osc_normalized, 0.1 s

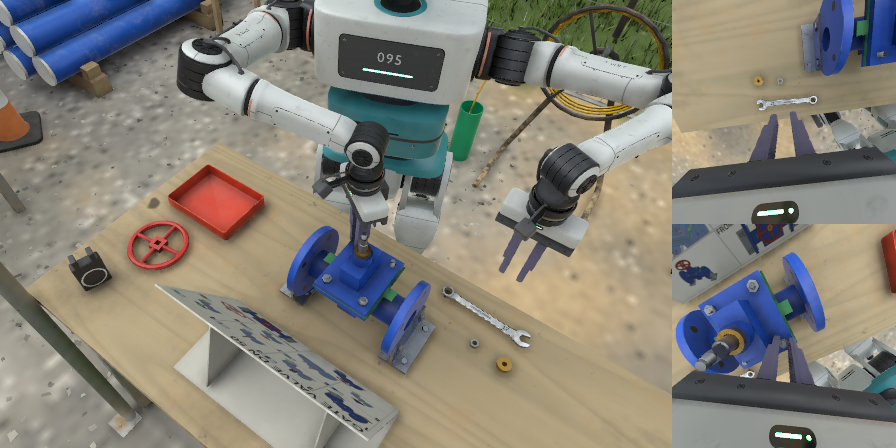R 392 8 167, 0 0 -100, -84 -54 0, 16. L 419 307 213, 0 0 -100, -37 -93 0, 23. Base. Camera 991 87 962, -61 -13 -78, -24 97 3

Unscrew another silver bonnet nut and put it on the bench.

[0.000, 0.000, 0.000, 0.000, 0.000, 0.352, 1.00, 0.000, 0.000, 0.000, 0.000, 0.000, 0.000, 0.64, 0.000, 0.000, 0.000]
